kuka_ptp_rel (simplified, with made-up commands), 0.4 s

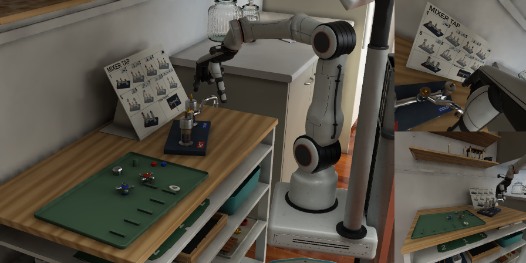R joints 42 -9 112 -8 47 -18, 470 -327 166, 0 0 -100, 79 -62 0, 98, tips 22 -16 175, 21 145 177, 9 62 107, -14 57 94, -30 55 84. Torso joints 296. Base. Camera 106 1601 857, 19 -90 -40, -98 -21 1

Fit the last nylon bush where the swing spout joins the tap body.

PTP_REL {A1 -0.91, A2 -0.47, A3 -1.51, A4 -1.61, A5 2.27, A6 0.88}
GRIP(88.6)
SET_thumb({thumb_x 0.0, thumb_y 10.4, thumb_z 0.5})
SET_index({index_x -0.2, index_y -9.0, index_z 1.5})
